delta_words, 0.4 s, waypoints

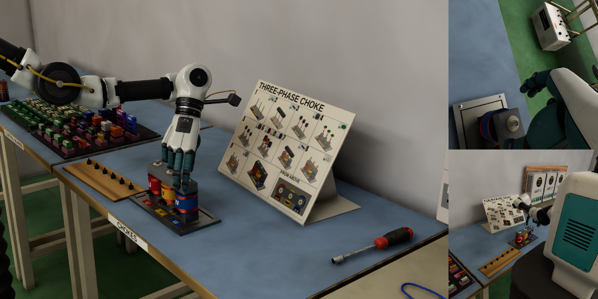R -95 540 1261, -9 99 9, -16 7 -98, 74, tips 15 4 124, 23 92 126, 6 93 125, -10 41 66, -22 39 59. Base. Camera 663, 0 35 94, 100 1 0

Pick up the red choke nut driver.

R right 9 up 3 near 22 tipaway 10 ccw 19 tipleft 6 close 27t500510500i500487500m500486501r500500501l500500500 B500500500
